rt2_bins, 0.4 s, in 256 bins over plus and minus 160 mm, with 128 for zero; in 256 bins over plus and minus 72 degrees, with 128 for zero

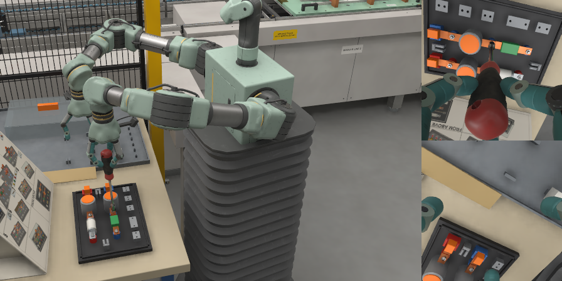R 496 -274 1029, 0 0 -100, -98 17 0, 104, tips 0 -60 147, 52 30 147, -52 30 147. L 492 11 1100, 0 0 -100, -52 85 0, 25, tips 0 18 145, 19 -13 146, -17 -12 146. Base. Camera 777 1275 2027, -37 -75 -56, -90 43 3

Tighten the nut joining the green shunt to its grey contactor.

0 128 128 128 128 128 128 68 128 128 128 128 128 128 128 128 128 130 127 126 128 128 128 237 128 128 128 128 128 128 128 128 128 128 128 128
